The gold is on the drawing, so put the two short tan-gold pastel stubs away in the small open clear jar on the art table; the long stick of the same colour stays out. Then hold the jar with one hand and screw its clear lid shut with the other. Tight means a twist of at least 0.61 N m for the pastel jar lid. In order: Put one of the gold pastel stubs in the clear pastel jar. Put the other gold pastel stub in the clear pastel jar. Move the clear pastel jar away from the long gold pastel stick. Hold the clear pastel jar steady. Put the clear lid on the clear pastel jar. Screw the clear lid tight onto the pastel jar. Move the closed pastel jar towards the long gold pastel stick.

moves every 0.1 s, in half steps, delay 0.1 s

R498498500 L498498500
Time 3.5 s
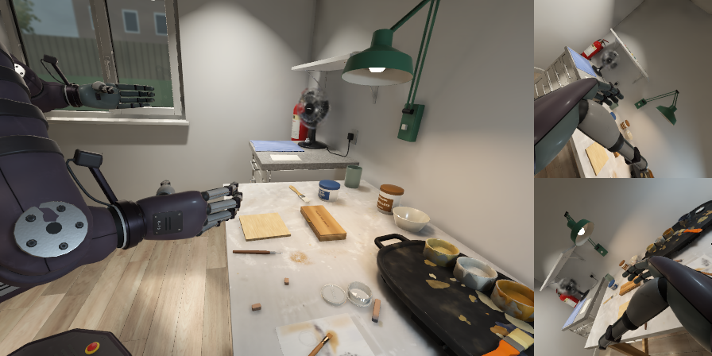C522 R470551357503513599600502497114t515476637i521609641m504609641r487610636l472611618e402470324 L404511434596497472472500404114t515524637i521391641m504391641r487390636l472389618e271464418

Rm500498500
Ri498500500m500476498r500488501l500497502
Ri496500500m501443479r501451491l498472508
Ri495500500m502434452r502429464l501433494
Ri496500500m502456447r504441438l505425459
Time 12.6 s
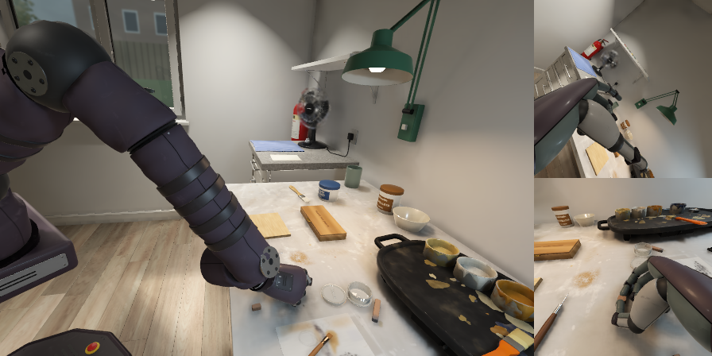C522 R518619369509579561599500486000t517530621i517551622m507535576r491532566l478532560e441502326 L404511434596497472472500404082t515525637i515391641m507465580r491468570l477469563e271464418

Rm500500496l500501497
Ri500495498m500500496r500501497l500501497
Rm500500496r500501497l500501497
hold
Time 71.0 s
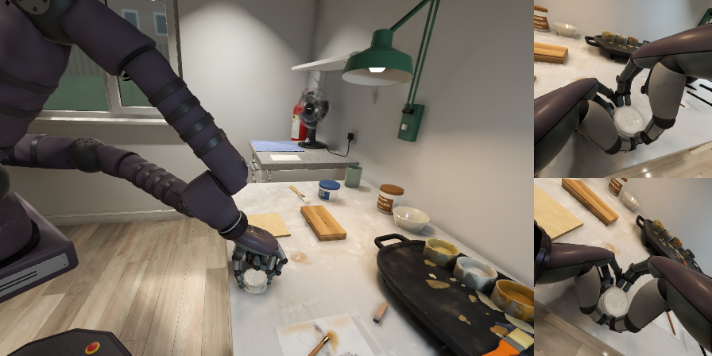C522 R498610364500600500597500526054t515506640i524575640m506575640r491533563l478533557e424480350 L498615365517564425403500478031t515491640i515429640m507462566r491464558l477464552e375556417

R502504498
R502504500
R502504502
R499502504500502500500 L498498500
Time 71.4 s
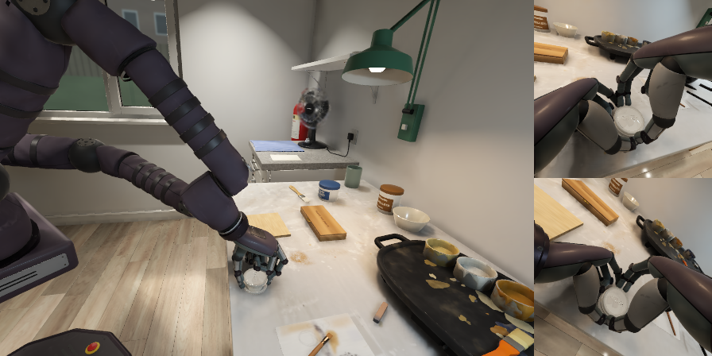C522 R499610364500600500596500527054t516505640i524574640m507574640r491533563l478533557e424480350 L498615365517564425403500478031t515491640i515428640m507462566r491464558l477464552e375556417

Rt500505500
R496502503
R496502501
R498502498
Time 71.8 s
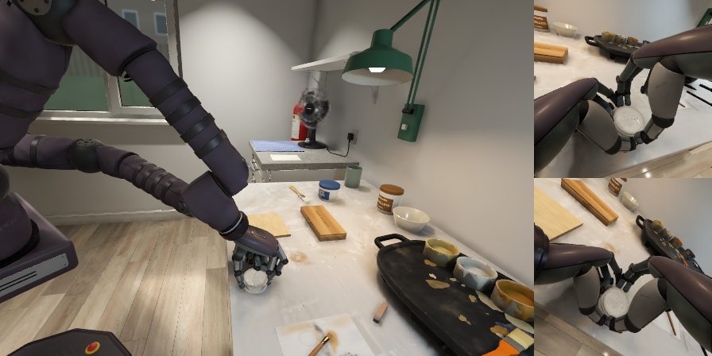C522 R499610364500600500597500526054t515505640i524574640m506574640r491533563l478533557e424480351 L498615365517564425403500478031t515491640i515429640m507462566r491464558l477464552e375556417

hold
hold
R498498500
R498498500500500500500
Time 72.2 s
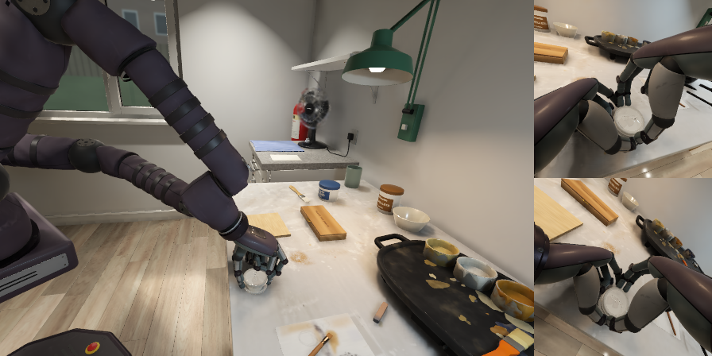C522 R499610364500600501597500526054t515505640i524574640m507574640r491533563l478533557e424480350 L499615365517564425403500478031t515491640i515429640m507462566r491464558l477464552e375556417

hold
hold
R498498500
hold
hold
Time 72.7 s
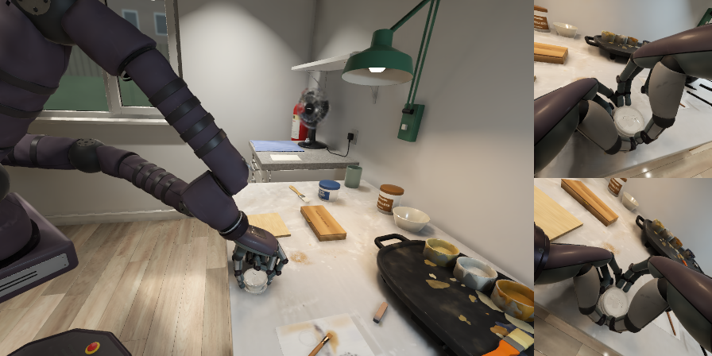C522 R499610364500600501597500526054t515505640i524574640m507574640r491533563l478533557e424480350 L499615365517564425403500478031t515491640i515429640m507462566r491464558l477464552e375556417

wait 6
Rt501503500m500499500
Rt500501500m500499500
R496496499t500498500i500502500m500502500
R494492499
R493490497
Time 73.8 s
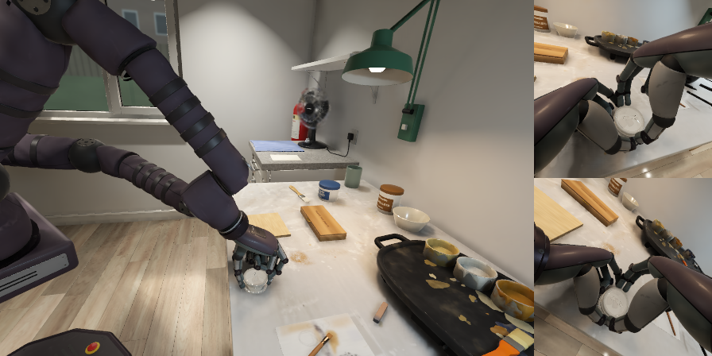C522 R499610364500600501597500526056t515503640i524574640m507575640r491533563l478533557e424480351 L499615365517564425403500478031t515491640i515429640m507462566r491464558l477464552e375556417

Rt500501500e496498499
Rt500501500e498498490
Rt500502500i500501500m500501500r500499502l500499502e502500487
Rr500499504l500499504e502500491
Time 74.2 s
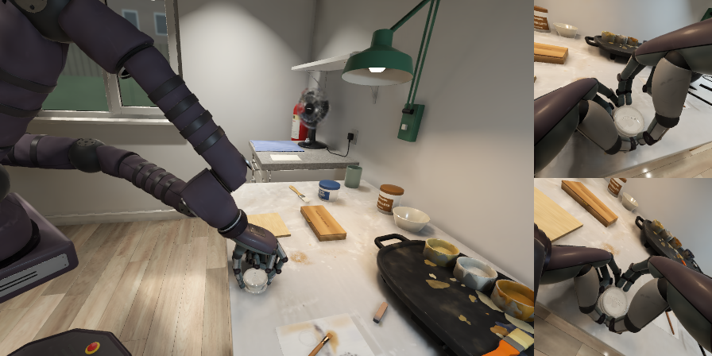C522 R498609364500600501597500526057t515504640i524576640m507576640r491533563l478533557e423479350 L499615365517564425403500478031t515491640i515429640m507462566r491464558l477464552e375556417

Rt500502499m500501500r500499505l500499505e502500498
Rr500500504e500498502
Rt500501500i500501501l500500502
Rr500500502
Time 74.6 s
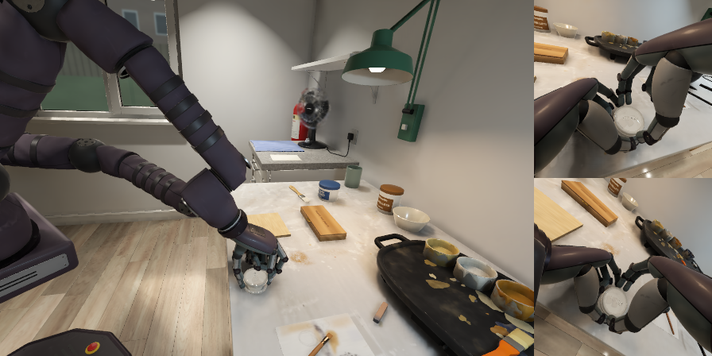C522 R498609364500600501597500526056t515506639i524577640m507577640r491532569l478532562e423479349 L499615365517564425403500478031t515491640i515429640m507462566r491464558l477464552e375556417

hold
Re495498519
Re495496525
Re492496532
Re491496540
Re489496549
Re489496559
R496494501t500506500i500494500m500495501e487492563
R496490501e483490564
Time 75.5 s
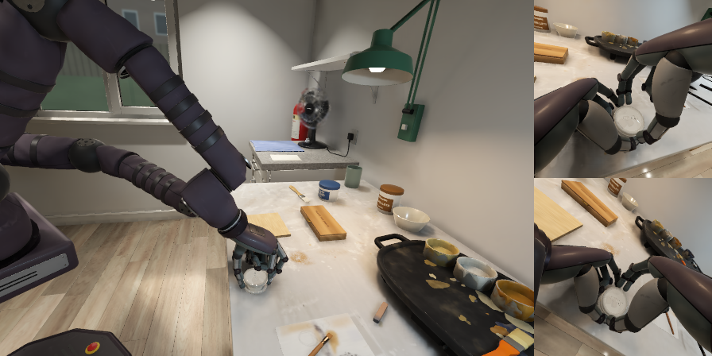C522 R498609364500600500597500526056t515506640i524577641m507577640r491532570l478532562e423479349 L499615365517564425403500478031t515491640i515429640m507462566r491464558l477464552e375556417

R498484502i500499500m500499500e480488557
Rm500501499e481490532
R500498498500500500500m500501499e494492513
R498514498t500497500i500498500m500499500e506500511
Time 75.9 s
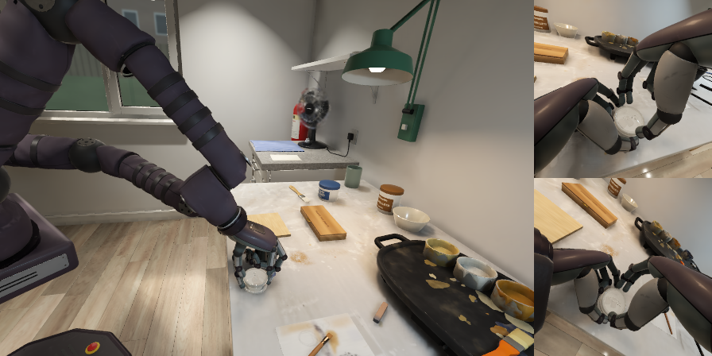C522 R498607364500600500597500526049t515512640i524575641m507575640r491532570l478532562e421479356 L499615365517564425403500478031t515491640i515429640m507462566r491464558l477464552e375556417

R498522500500512500500t500509498i499492498m500492498r500500498l500500499e507504537
R498518500500534500500t500503500i500494500m500496500r501500500l500500501e495510584
R496512499500560502500i500496500m500501500e479520642
R496510499498580502500r500500501l500500501e463546698
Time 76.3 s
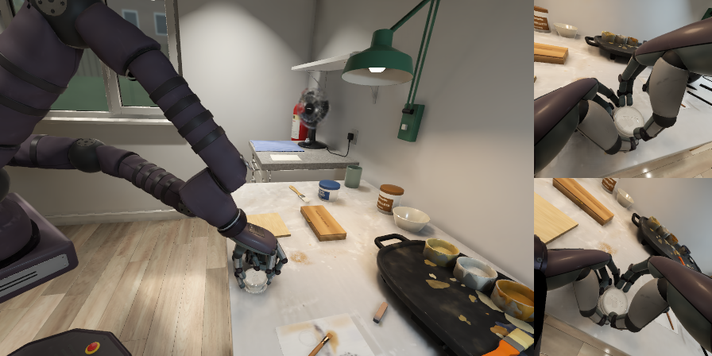C522 R498609364500600501599500517047t514511639i524572640m507573640r492532570l478532562e422480361 L499615365517564425403500478031t515491640i515429641m507462566r491464558l477464552e375556417

R496510499498594502500e448578727
R496510501498604500500e434612740
R498508502498616500500t501505500m499497500r500500499l500500499e427646745
R503508506498636498500i498495500r500500498l500500498e423688756 Lt500480497i501518495
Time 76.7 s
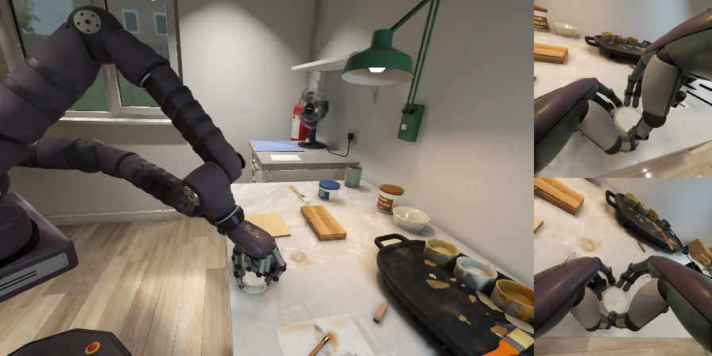C522 R497609363498600502598502483047t515513640i525574640m507576640r491532570l478532563e417484383 L498615365517564425402500478031t515491640i515429641m507462566r491464558l477464552e375556417

R506508509496658499500t500504499r500500497l500500497e426722750
R504506509491664498500i498495500m500497500e438730715
R501506508487658496500
R499504506485628495500 L500498500
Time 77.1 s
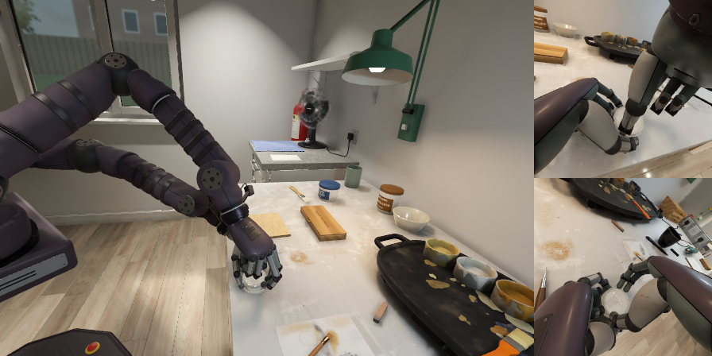C522 R498609364497600506576506435046t513513639i524572639m506575640r491532567l478532560e410501408 L498615365517564425402500478031t515491640i515429640m507462566r491464558l477464552e375556417

hold
hold
Rt503504500i500497500m500497499r500501499l500501499
L498498498
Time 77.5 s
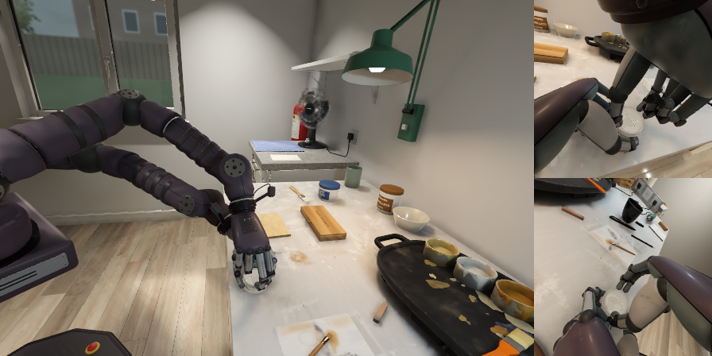C522 R498609364501600500540500408043t511514639i524570640m506574640r491532567l478532560e406521421 L498615365517564425402500478031t515491640i515429641m507462565r491464558l477464552e375556417

hold
R498506500t504505500m500497500
R498496500t504503500i499499500m500498500r500500501l500500501
R498490500500494500500t504499501i499501501r500499503l500499503
R498488500500472500500t503498501i500502501m500499501r500499504l500499503
R496490501500446500500t503497501i500502500m500499500
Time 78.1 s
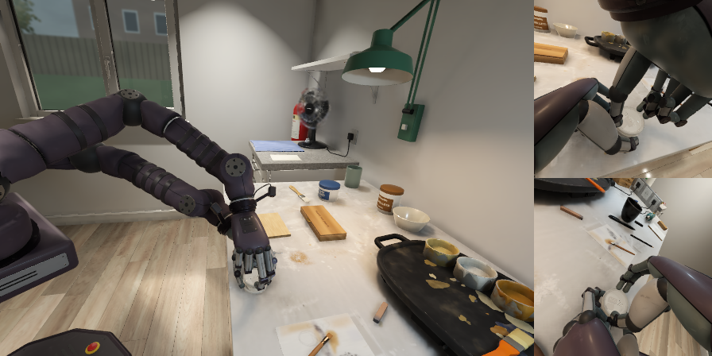C522 R498609364500600500540500408043t512514639i524570640m506573640r491533567l478532560e406521421 L499615365517564425402500478031t515491640i515429641m507462565r491464558l477464552e375556417

R496492501500418500500l500500501
R496496499500398500500t502497500
R496498499500390500500t500499500
R495498497502390500500t500503500i500497500m500497500
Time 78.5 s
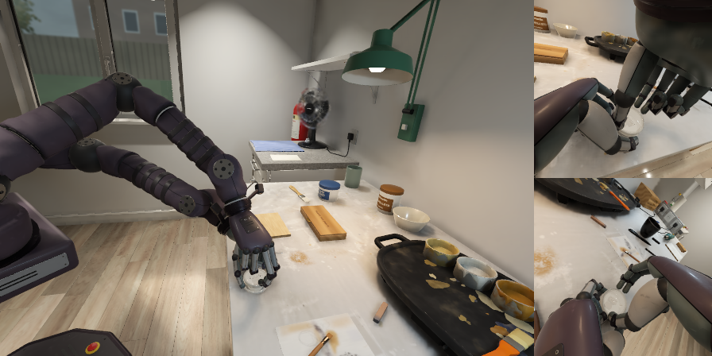C522 R498608364499600500571501429046t515511640i524572640m506572640r491532570l478532562e406509416 L499615365517564425403500478031t515491640i515429641m507462565r491464558l477464552e375556417

R495498497502392498500t500508499m500497499r500500499l500500499
R498498498502392498500t500503500m500497500r499500500l500500501
R498496502502398498500t500509499i500495499m500496499r500500499l500500499
R499496504504408497500t501517497i499491498m500491498r500500496l500500497
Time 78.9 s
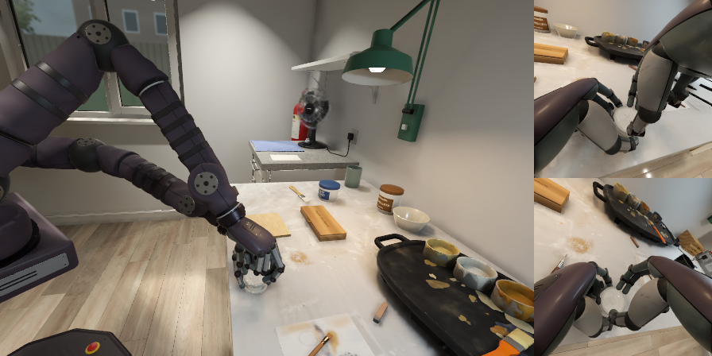C522 R498608363499600499598501481038t515516639i523569640m506569640r491532570l478532562e414486388 L499615365517564425403500478031t515491640i514429640m507462565r491464558l477464552e375556417

R499500504504432497500t500509499i500496500m500496499
R502508500504460497500t500503500i500500501m500500501r500500496l500500497
R498512500502496498500t499492501i501504501m500504501r500501496l500501497e513510495
R496514499500530500500t499492501m500503501l500501497e499520573
